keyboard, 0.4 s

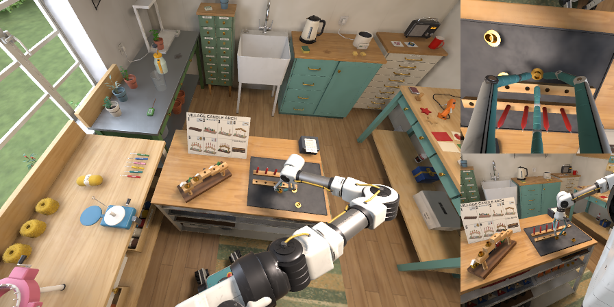R 317 1113 489, 0 100 0, -84 0 53, 30, tips 0 -21 199, 18 11 199, -19 10 199. Base. Camera 1175, 0 83 56, 100 0 0

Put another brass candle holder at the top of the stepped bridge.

> f16 s2
